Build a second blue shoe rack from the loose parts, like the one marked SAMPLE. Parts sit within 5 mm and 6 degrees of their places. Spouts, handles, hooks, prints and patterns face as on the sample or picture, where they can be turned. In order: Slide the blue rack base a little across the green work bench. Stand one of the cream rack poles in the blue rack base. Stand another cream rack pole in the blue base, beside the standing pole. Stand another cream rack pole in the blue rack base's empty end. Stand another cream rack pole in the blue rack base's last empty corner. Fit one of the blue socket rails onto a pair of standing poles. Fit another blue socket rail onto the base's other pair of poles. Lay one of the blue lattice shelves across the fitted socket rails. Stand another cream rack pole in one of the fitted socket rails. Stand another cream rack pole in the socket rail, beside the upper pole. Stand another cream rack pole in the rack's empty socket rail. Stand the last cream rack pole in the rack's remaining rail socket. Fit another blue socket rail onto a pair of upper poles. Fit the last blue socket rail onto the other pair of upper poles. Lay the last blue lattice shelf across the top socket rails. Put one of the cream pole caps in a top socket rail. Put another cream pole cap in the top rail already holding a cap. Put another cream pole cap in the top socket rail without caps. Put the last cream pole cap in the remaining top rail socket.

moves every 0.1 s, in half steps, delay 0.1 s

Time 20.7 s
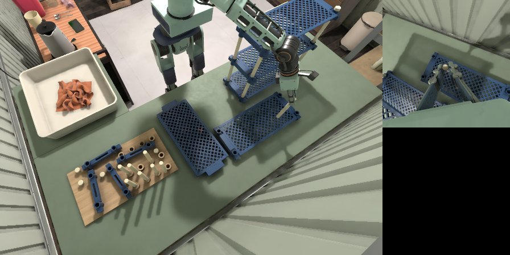C565 R616674369548587486471501404015e507585419

R603500533500480498500
R603506531500484498500
R594514529500488498500
R570522524
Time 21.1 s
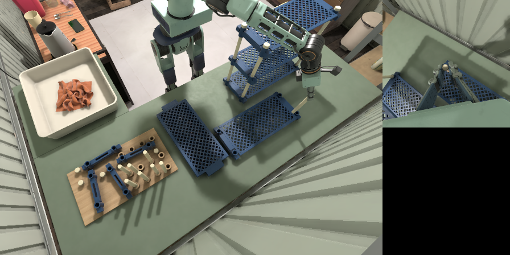C565 R638675376549587493484501401015e525596422

R539524512498498498500
R515514503
hold
R500500500
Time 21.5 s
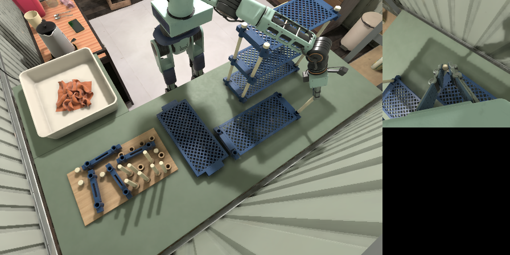C565 R646679379549587493486500401015e535604425

hold
R500502500
R498510498
R498518498502500500500
R500518498
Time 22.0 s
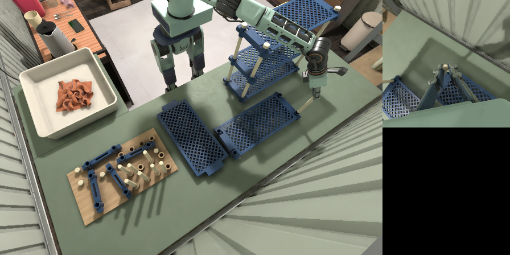C565 R646680379549587493486500401015e535604425

R500514500
R498522502500500502500
R498528502
R500526500
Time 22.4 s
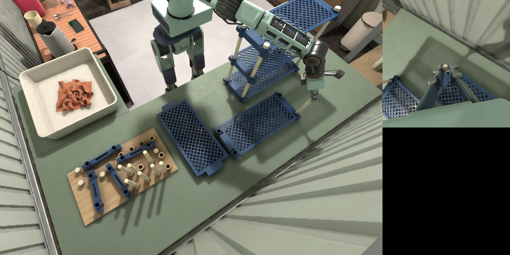C565 R645683379550587494486501401015e535606425

R500520500
hold
hold
R500524502
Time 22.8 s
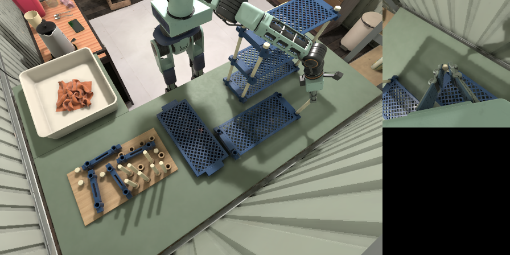C565 R645685379550587494486501401015e536607425

R498532502
R498536502501498504500
R498534502
hold
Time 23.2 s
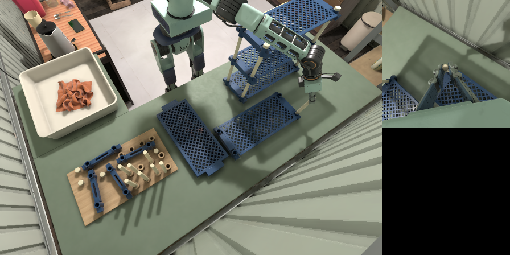C565 R645687379550587494487501401015e536609425

R498532502503500505500
hold
hold
R498518502501500504500
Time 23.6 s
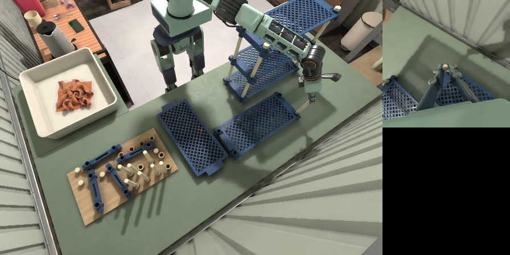C565 R645687379550587494487501401015e536609425

R500508500500500502515
R500504500
hold
R500500502500500500500
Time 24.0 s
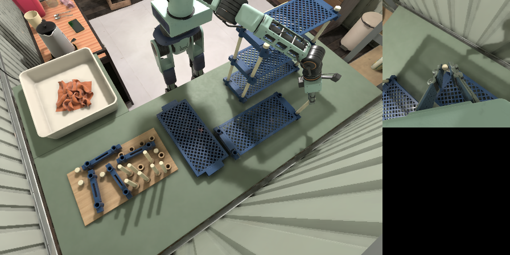C565 R645688379549587494486501401023e536609425

hold
hold
hold
hold
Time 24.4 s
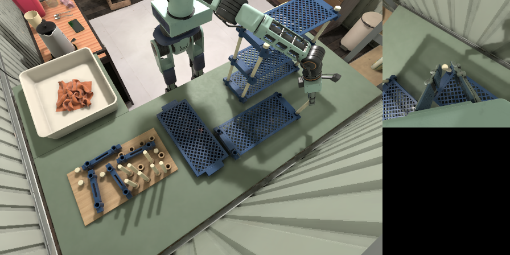C565 R645688379549587494486501401030e536608425

Re503492505
Re511484512
Re516478517
Re518478519
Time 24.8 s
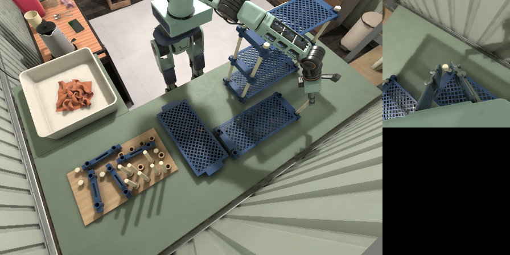C565 R645688379549587494487501401030e537607426

Re518482519
Re519484521
Re519486521
Re519486521
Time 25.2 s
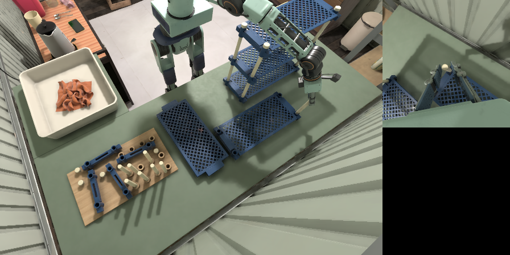C565 R645688379549587494487501401030e541603430

Re521488522
Re521492522
hold
hold
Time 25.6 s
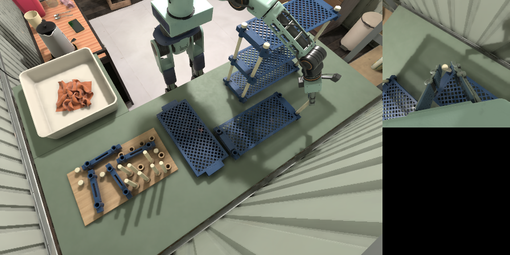C565 R645688379549587494487501401030e545600435

hold
R500486500
R500470500
R498454500
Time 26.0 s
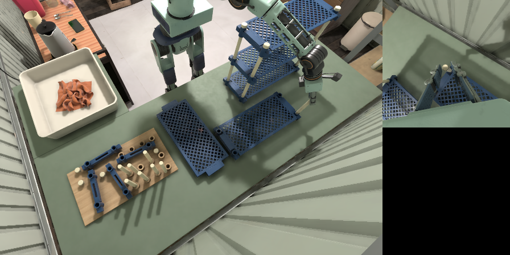C565 R645687379549587494487501401030e545600435

R493448497
R469456488500502500500e480454504
R440468478500506500505
R414480469502512502500
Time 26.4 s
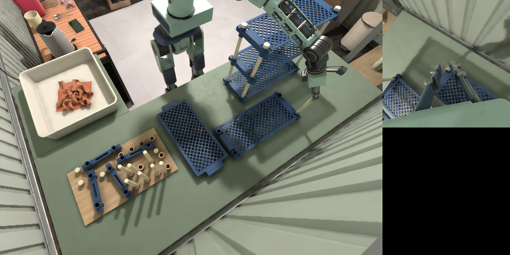C565 R641676377549587493485500401030e543592436

R403488465502516502500
R398496464503520504500
R396500465503520504500
R398500464503520504500
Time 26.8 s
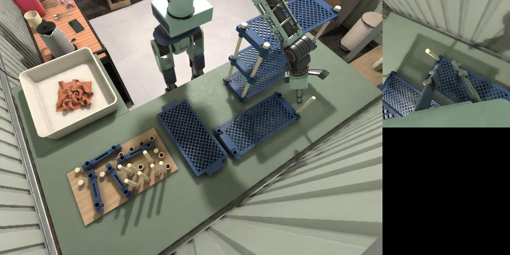C565 R619674369547587488472502404035e531578435

R394500463503522504500
R396500465503522504500
R398500464503520504500
R396500463503520504500
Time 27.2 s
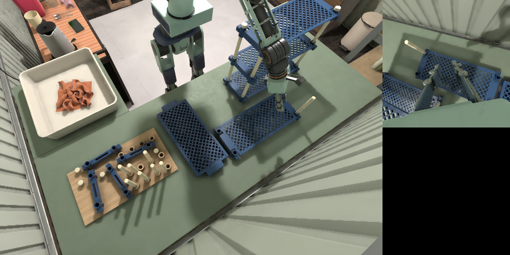C565 R596673361543588482457503410035e520570434

R398500462503522504500
R398500464503522504500
R396500463503522504500
R394500463503522504500
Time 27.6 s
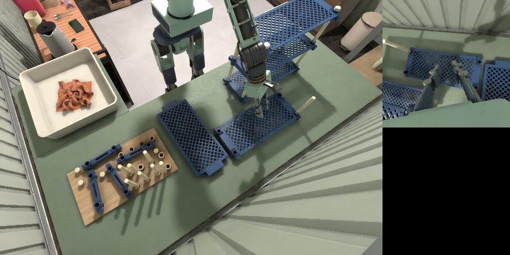C565 R574673353538590477443503418035e511565434

R396500463501520504500
R396500465501520504500
R396500465502522502500
R394500463502522502500
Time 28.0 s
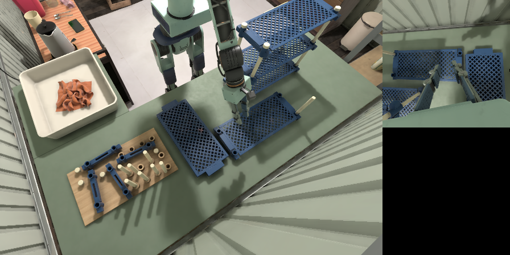C565 R551673345532591473430503428035e503563434

R396500463503520504500
R398500464503522504500
R401500466503522504500
R396500463501522504500e481508490
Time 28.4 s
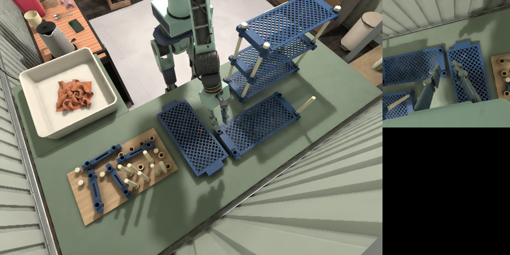C565 R528673337526592470419503441035e495563432

R396500463500520502500e479512488
R396500465502520502500e476514485
R394500465503522504500e476516483
R398500464501522504500
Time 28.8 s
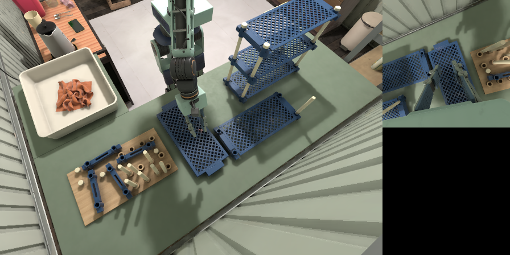C565 R504673329520593468411503454035e490565429

R398502464501522504500
R398500462500522502500
R396500463502522502500
R396500465503520504500
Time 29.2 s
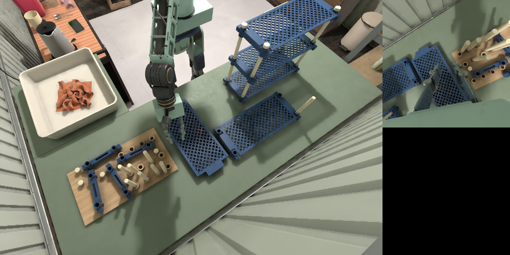C565 R482673321512593466405502470035e484570425

R396502463501520504500
R396508465500518502500
R401514468500516502500
R430522476500510502500
